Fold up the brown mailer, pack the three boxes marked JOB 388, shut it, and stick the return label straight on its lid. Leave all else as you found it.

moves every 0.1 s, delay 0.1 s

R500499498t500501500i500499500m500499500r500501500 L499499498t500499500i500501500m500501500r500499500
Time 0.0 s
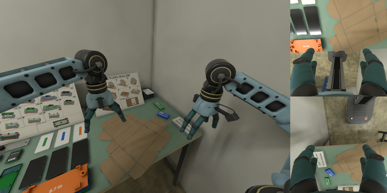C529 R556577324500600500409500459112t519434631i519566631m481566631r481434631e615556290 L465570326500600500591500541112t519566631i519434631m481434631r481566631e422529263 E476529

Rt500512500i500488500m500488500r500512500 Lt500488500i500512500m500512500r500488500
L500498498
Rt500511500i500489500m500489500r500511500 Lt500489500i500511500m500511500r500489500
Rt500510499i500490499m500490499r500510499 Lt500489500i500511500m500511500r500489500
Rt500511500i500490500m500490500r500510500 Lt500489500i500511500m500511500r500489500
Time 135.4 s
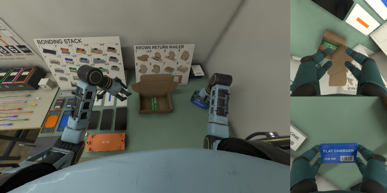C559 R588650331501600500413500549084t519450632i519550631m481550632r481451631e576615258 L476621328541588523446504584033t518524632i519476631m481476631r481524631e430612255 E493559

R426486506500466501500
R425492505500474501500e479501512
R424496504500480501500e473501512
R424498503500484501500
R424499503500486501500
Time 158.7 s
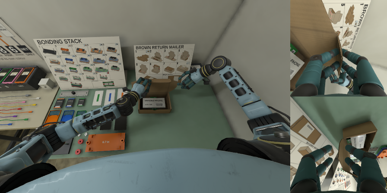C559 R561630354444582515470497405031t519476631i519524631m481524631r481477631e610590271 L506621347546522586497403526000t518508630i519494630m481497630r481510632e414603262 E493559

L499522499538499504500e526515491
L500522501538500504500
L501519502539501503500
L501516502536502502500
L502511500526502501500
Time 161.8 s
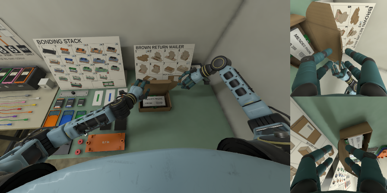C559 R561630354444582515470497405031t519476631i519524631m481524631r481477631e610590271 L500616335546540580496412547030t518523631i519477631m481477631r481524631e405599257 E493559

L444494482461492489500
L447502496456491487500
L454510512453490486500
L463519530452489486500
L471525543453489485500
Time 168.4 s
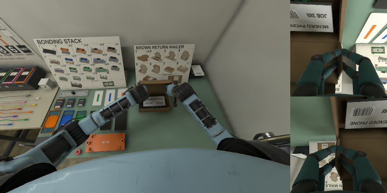C559 R543637345502576565400500504000t519489629i519502628m481506630r481493631e587613249 L495637343492576565401500487000t519512629i519499628m481495630r481508631e435607268 E493559

R495511483524502502500 L506511483524499500500m500527481
R497513483525498501500m500473481r500529481 L504513482525502501500
R499514483526496500500 L502514483525504501500
R499516484526495500500 L501516484525504502500
R500517485526495499500 L500517485525505503500
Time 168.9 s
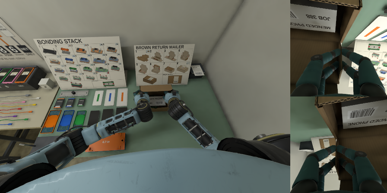C559 R543641341504554584400496507000t519489629i519502628m481505630r481492631e589612236 L496641339489554583401504484000t519512629i519499628m481496630r481509631e433610262 E493559

R500517486524494498500 L500517486524506504500
R499513489517495498500r500531479 L500513489518505503500
R498508492510496499500
Rr500530480
hold
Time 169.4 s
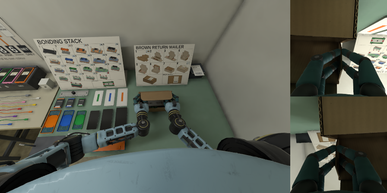C559 R543646337500528596400496501000t519489629i519502628m481505630r481492631e586610224 L496646335492528596401503490000t519512629i519499628m481496630r481509631e431612257 E493559

hold
hold
Rt500511495i500483489m500479487r500523486
R497499497t500504499i500494497m500493497r500508497 Lm500526482r500470480
R497499496t500499500i500501500m500501500r500499500
R498499496t500497500i500503500m500503500r500497500
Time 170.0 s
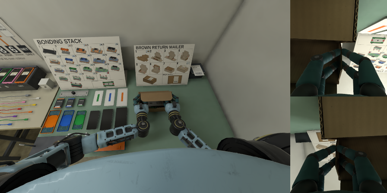C559 R543646337499527596400496500000t519489629i519502628m481505630r481491631e586610224 L496646335492528596400503491000t519512629i519499628m481496630r481509631e431612257 E493559

R499499496t500495500i500505500m500505500r500496500
R499498495t500482501i500524502m500522501r500481499
R500495486t500479501i500522502r500479498
R502491475499501501500t500481500r500483498
R514492466496505506500t500497500i500509500r500494499
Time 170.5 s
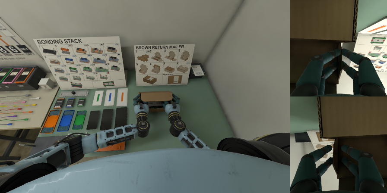C559 R543645334499528596400496500037t519469631i519522631m481523631r481473631e588609221 L496646335492528596400503491000t519512629i519499628m481496630r481508631e431612257 E493559

R527495464492511514500t500505500r500501500
R539498472487519523500r500503501 L501501498501500500500
R543497484483525531500 L500501497501499500500
R539492499481529535500i500501501 L500501497
R530487511480531537500 Lt500486494r500469479
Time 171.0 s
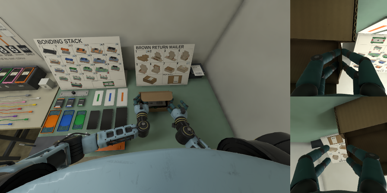C559 R555644324509543590406473522040t519471631i519528631m481528631r481471631e591602212 L496646335492527596400503491000t519512629i519499628m481495630r481508630e431612257 E493559

R518477520479531538500
R507467525478530538500
R495453526479528537500
R483444525481525534500
R468443521483522530500
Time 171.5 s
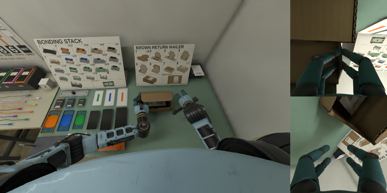C559 R562635331514569571443448563041t519471631i519528631m481528631r481472631e584611223 L496646334491527596401503490000t519512629i519499628m481495630r481508630e431612256 E493559

R455448517486519526500
R442460511488516521500
R434472506491512517500
R431483502493509513500
R432491501495507510500
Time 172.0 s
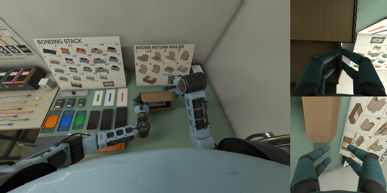C559 R542617337502585552483449584041t519471631i519528631m481528631r481472631e558618253 L496646334491527596401503490000t519512629i519499628m481495630r481508630e431612256 E493559

R436500500496506507500
R441506501497504505500e472494510
R445512501498503504500e482495509
R450515501499502504500e490496509
R464519499e497499504 Li501522485m501527482r501469478
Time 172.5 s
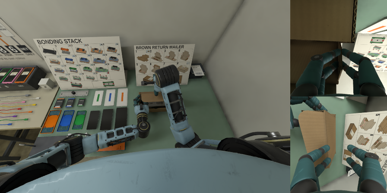C559 R517618338499588547493453588041t519471631i519528631m481528631r481472631e547616259 L496646334492527596401503490000t519512629i519499628m481495630r481508630e432612256 E493559

R479520498e502501498
R491516497500500501500
Li501522485m501527482r501470480
hold
R500501499
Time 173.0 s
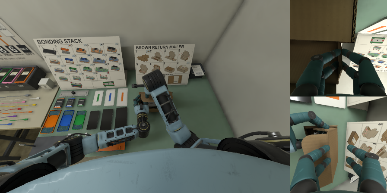C559 R510623337498588547495453588041t519472631i519528631m481528631r481472631e548616258 L496646334492527596401503490000t519512629i519499628m481495630r481508630e431612256 E493559

Rr500499500 L500500499
hold
Rt500499501
hold
R501501500 Lt500493497i500512493m500515492r500483491
R502502500499500500500 L500499498t500500499i500500499m500499500r500500501
R502503499498500500500 L500499497t500502500i500498500m500498500r500502500
R502504499 L500499497t500504500i500496500m500496500r500504500
R502504498 L500499497t500509501i500486501m500487500r500511500
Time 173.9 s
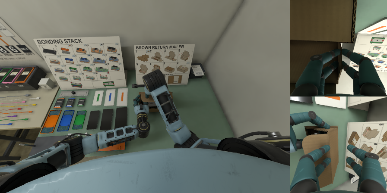C559 R510624337497589546495454589040t519472631i519528631m481528631r481472631e548616258 L496646334492527596401503490001t519513629i519497629m481493631r481509631e431612256 E493559

L501499497t500510502i500482502m500485500r500511500
R502503498 L501497491t500504501i500486502m500489500
R502503498 L502493481m500495500r500504500e496500496
L496490469498501499500
Rt500498501r500499501 L484491461493503496500
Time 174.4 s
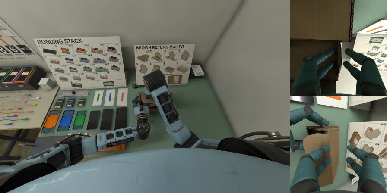C559 R510625336497589545495455589040t519473631i519528631m481528631r481472631e548616258 L497645330492527596401503490025t519521631i519480631m481479631r481520631e430612255 E493559

L467494467484507491500
Rr500498501 L453497485474511485500
R501504499498500499500t500497500 L449499510466516481500e419454501
R501508496493500499500e499499505 L454500534461518477500e428441519
R502512494489500499500e499498508 L467500553460519476500
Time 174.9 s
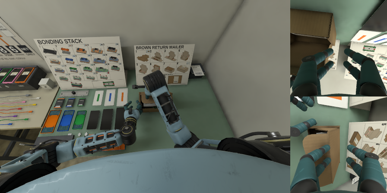C559 R510625337497589545495455589040t519472632i519528631m481528631r481472631e548616258 L484645322506550587401515498025t519521631i519480631m481479631r481520631e410606251 E493559

R502514492487500499500e498498508 L481501566461517476500
R503515490488500499500r500499500 L492502574464515476500
R503514488489500500500 L500504578466513478500
R503514487491500500500 L512505575471511479500
R502513487493500500500 L529510566476510482500
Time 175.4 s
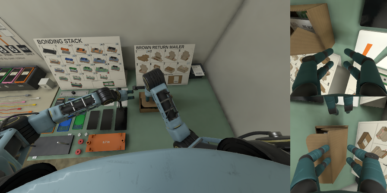C559 R511630333498595531494469595042t519471631i519528631m481528631r481472631e547615259 L477650344541579545410544505025t519521631i519480631m481479631r481520631e401586269 E493559

R502513487494500500500t499500500 L545515549481509484500
R502514487495500500500 L556521531485507488500
R502514487495500500500t500502500 L556521513490504492500
R502514487496500500500r500498500 L547519499
R501515490502500500500 L533513492
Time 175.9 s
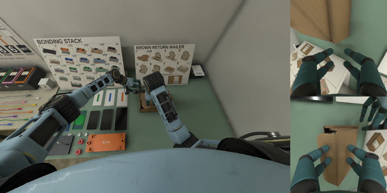C559 R511636327499598521494479598042t518471631i519528631m481528631r481472631e547616256 L494658363561577516422562500025t519521631i519480631m481479631r481520631e436587287 E493559

R500516495512500500500 L518508493
R499516501518500501500 L507503495500500500500
R499517506518500501500r500501500
R500517508515500501500
R500515506512499501500
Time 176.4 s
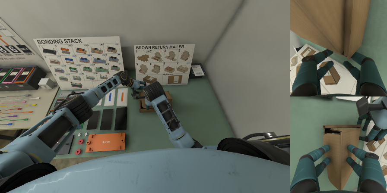C559 R511642327498593536495464593041t519471631i519528631m481528631r481470631e553618248 L500661361562577515422563500025t519521631i519480631m481479631r481520631e440588288 E493559

R500513503510500501500
R500512499509500501500t500501499r500502500
R500511496508500501500i500500499
R500511495
R501509495
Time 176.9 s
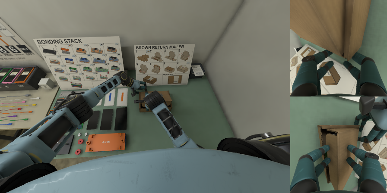C559 R511646328497589546495454588042t519471631i519529631m481529631r481471631e557618244 L500661361562577515422563500025t519521631i519480631m481479631r481520631e440588288 E493559

R500506497501500500500r500502500
Rt500502500i500496499m500495499r500505499
Rt500505499i500490498m500489498r500510498 Lt500500501
hold
Ri500491499r500509498
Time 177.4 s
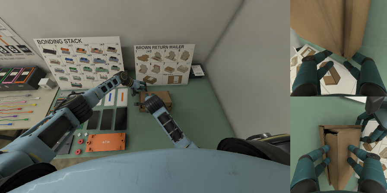C559 R511648327497587548495451587042t519471631i519530631m481529631r481471631e559618242 L500661361562577515422563500025t519521631i519480631m481479631r481520631e440588287 E493559

Rm500491498
hold
Rt500502500i500494499m500493498r500506499 Lt500500499
Rt500501500i500496499m500495499r500503499 L501498499
Rt500500501i500498500m500497500r500502500
Rt500499500i500499500m500498500r500501500
Ri500499500m500498500r500501500
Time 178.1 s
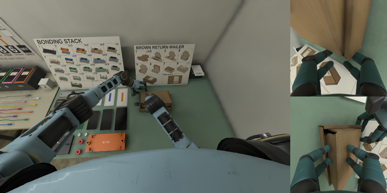C559 R511649327497587548495451587038t519473630i519528631m481528631r481473631e559618241 L500660361562577515422563500025t519521631i519480631m481479631r481520631e440588287 E493559

Rt500499500i500499500m500498500r500501500
Rm500499500r500501500
Rt500502500i500497499m500496499r500503499
Rt500503500i500495499m500494499r500505499
R500500499499500500500t500504500i500494499m500493499r500507499
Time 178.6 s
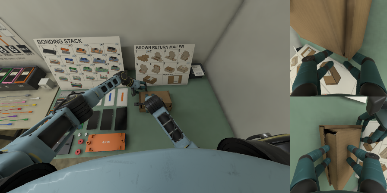C559 R511649326497588548495452587040t519472631i519528631m481528631r481472631e559618242 L500660361562577515422563500025t519521631i519480631m481479631r481520631e440588287 E493559

R500500493494500500500
R501501486489500499500t500502500i500497500m500495499r500504500
R501507484483500499500t500500499i500498500m500496499r500501500
R501513486480500499500t500498500i500499500m500498500
R500517490483500499500i500502500m500502500r500496500
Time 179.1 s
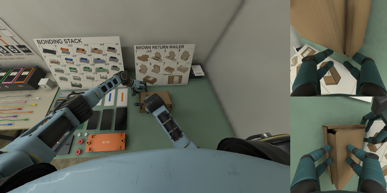C559 R511650323498593537495463593037t519474630i519527631m481527631r481476630e556618243 L500660361562577515422563500025t519521631i519480631m481479631r481520631e440588287 E493559

R500517493488500500500t500498501i500502501r500496501
R500513495493500500500m500501500
hold
Ri500499500
Rm500499500
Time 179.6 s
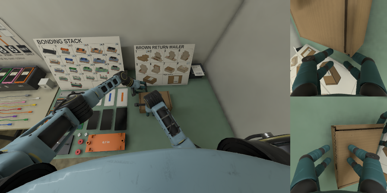C559 R511655320498597525495475597043t519472631i519531632m481530631r481472631e554618244 L500660361562577515422563500025t519521631i519480631m481479631r481520631e440588287 E493559

Ri500497500
Ri500496499m500498500
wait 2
R505485506502500500500t500505500i500489500m500490500r500506500 L485489500t500496500i500504500m500504500r500495500
R511472514505501500500i500495500 L470479501
R522470528512505502500t500505500i500495500m500495500 L457471502t500496500i500504500m500504500
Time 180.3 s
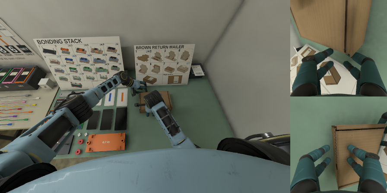C559 R512653321498597525495475597035t519474631i519525631m481526631r481473631e553618245 L498659361562577515422563500022t519519631i519481631m481481631r481519631e436587287 E493559

R532478539520508504500t500505500i500496500m500496500r500506500 L454468501t500496500i500504500m500504500r500496500
R539487547525510505500t500505499i500491498m500493498r500508498 L465469496499502501500t500498500i500504499m500504499r500496499e464487497
R544492550528511504500t500503500i500497500m500498500r500503500 L481471491498504502500t500492497i500513495m500514495r500486495e473486499
R546493552528510503500t500508498i500490497m500489497r500512497 L497477486497505503500t500497499i500505498m500505498r500495498
R547494552528509502500t500500501i500502501m500502501r500499501 L507482485497506504500t500491497i500513495m500513495r500487495
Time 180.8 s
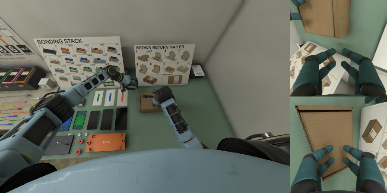C559 R525646338498586550507450586022t519480631i519518630m481518630r481482631e562619245 L485648361561578513421562501006t519512629i519490629m481490629r481509629e422583286 E493559

R550494549527507501500 L513487484497506504500t500501501i500499501m500499501r500501501
R554495544526506499500t500497501r500495501 L515488485498506504500t500503502i500494503m500494503r500507503
R560497535525504497500 L516489484498506503500
R564499527524502495500 L516488484498506503500
R568501518522500492500r500499500e537492486 L516488484497505503500
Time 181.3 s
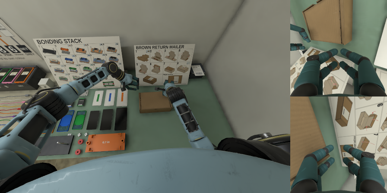C559 R545644357504564576514424563023t519481631i519519631m481519631r481481631e572618243 L489642355558581506418557505009t519513631i519488630m481488630r481512631e420581286 E493559

R570501512521498491500e538490485 L516488484497505504500t500501500
R571502509519496489500e538488486 L516489484497505504500
R571502508517495489500e534488489 L516489484498506504500
R571503508515495489500e530488494 L515488484498506503500
R570504509514496491500e525490500 L515489484497506503500
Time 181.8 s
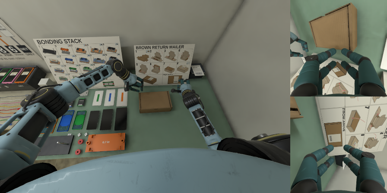C559 R570644363507543590503410543023t519481631i519520631m481520631r481481631e584614239 L495639349554584500416554508011t519514631i519487631m481486631r481514631e421579288 E493559

R569506512513497494500e518493507 L515489484497505503500
R568509514512499498500 L514489485497505503500
R566512518512502503500 L510492489
R560514521511504506500 L505495493
R545516527509504506500 L501498497500501501500
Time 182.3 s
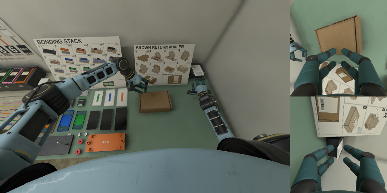C559 R600648370506525597496403525023t519481631i519520631m481520631r481480631e591612244 L501634343550586493415550512011t519514631i519487631m481486631r481514631e423576290 E493559

R528517530507503504500
R513513524
hold
hold
hold
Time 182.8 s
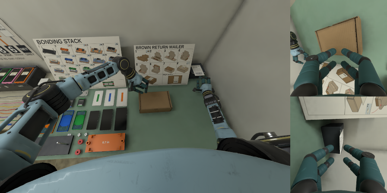C559 R610653378508517598501402517023t519481631i519520631m481520631r481480631e587612256 L501634343549587492414550513011t519514631i519487631m481486631r481514631e424576290 E493559

hold
hold
hold
hold
R498498499
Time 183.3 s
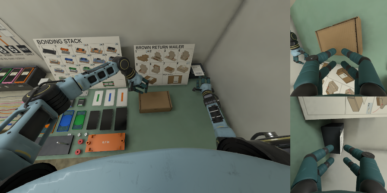C559 R610653379508518598501402517023t519481631i519520631m481520631r481480631e587612257 L501634343549587492414550513011t519514631i519487631m481486631r481514631e424576290 E493559

R498498499
hold
hold
hold
R500500513500498500500
R501500525500497500500
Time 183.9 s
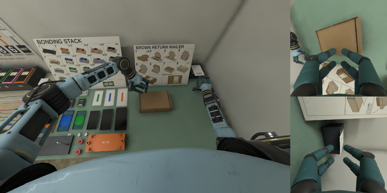C559 R610653380508518598501402518023t519481631i519520631m481520631r481480631e587612258 L501634343549587493414550513011t519514631i519487631m481486631r481514631e424576290 E493559

R501499532500497500500
R500499530500498500500 L499500500
R499498520
hold
hold
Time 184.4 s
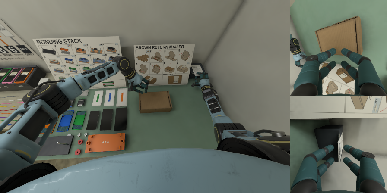C559 R610653390505517598501401517023t519481631i519520631m481520631r481480631e587608270 L501634343549587492414550513011t519514631i519487631m481486631r481514631e424576290 E493559

hold
hold
hold
Rt500506500i500495500m500495500r500505500
hold
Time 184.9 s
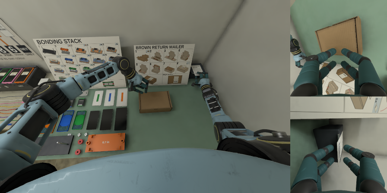C559 R610653390505517598501402517022t519482631i519519631m481519631r481481631e587608271 L501634343549587492414550513011t519514631i519487631m481486631r481514631e424576290 E493559

Ri500495500m500495500r500505500
Rt500506500i500495500m500495500r500505500
Rt500506500i500495500m500495500r500505500
Rt500506500i500495500m500495500r500505500
Rt500506500i500495500m500495500r500505500
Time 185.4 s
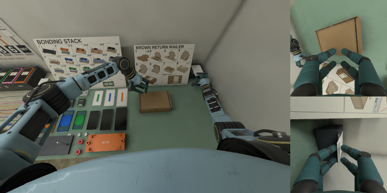C559 R610653390505517598501402517006t519490631i519512631m481512631r481488631e587608271 L501634343549587493414550513011t519514631i519487631m481486631r481514631e424576290 E493559

Rt500505500i500495500m500495500r500505500
Ri500495500m500495500r500505500
Rt500502499i500498499m500498499r500501499
R499499498t500507496i500489495m500490495r500509495
R500498492t500513493i500481490m500482490r500517491
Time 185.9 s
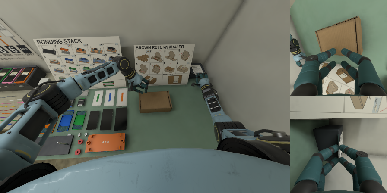C559 R610653390505517598501402517000t519494632i519509632m481508631r481493631e587608271 L501634343549587493414550513011t519514631i519487631m481486631r481514631e424576290 E493559

R500497483t500517491i500477487m500478487r500521488
R501496473t500516491
R501493466i500476486
R501488460t500513493i500475485
R498484456500500500500t500512494
